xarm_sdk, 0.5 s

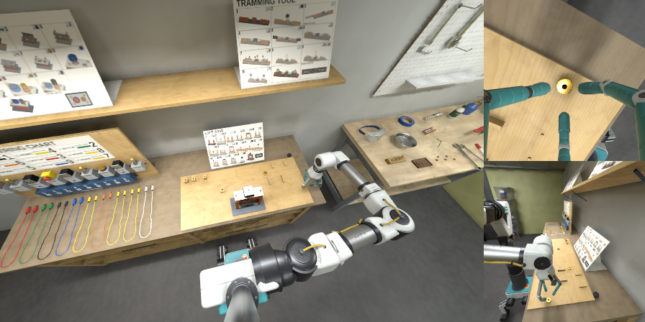R 404 -542 77, 0 -1 -100, -100 6 0, 41, tips 0 -27 199, 23 14 199, -23 13 199. Base. Camera 49 -27 1077, 53 -11 -84, -21 -98 -1
arm.set_servo_cartesian([403.7, -542.0, 77.0, 179.9, -0.4, -93.5])
arm.set_gripper_position(200)
arm.move_thumb(0.0, -27.3, 199.3)
arm.move_index(23.2, 13.6, 199.1)
arm.move_middle(-23.3, 13.1, 199.1)
base.move(0.0, 0.0, 0.0)

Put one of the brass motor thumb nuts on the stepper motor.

arm.set_servo_cartesian([404.1, -542.1, 28.5, 179.9, -0.4, -93.5])
arm.set_gripper_position(202)
arm.move_thumb(0.0, -27.5, 199.4)
arm.move_index(23.4, 13.8, 199.2)
arm.move_middle(-23.6, 13.2, 199.1)
base.move(0.0, -0.2, 0.0)
